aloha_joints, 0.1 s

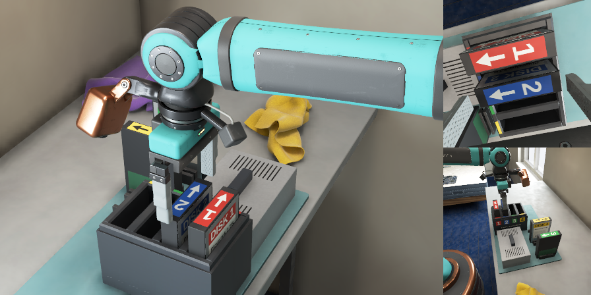R joints 20 -8 105 0 84 4, 542 -172 195, 0 0 -100, 40 92 0, 110. Camera 420 631 839, 7 -81 -58, -100 -9 0
[0.342, -0.146, 1.825, -0.002, 1.458, 0.064, 1.00]

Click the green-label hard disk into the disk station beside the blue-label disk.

[0.380, -0.125, 1.784, 0.002, 1.481, 0.137, 1.00]
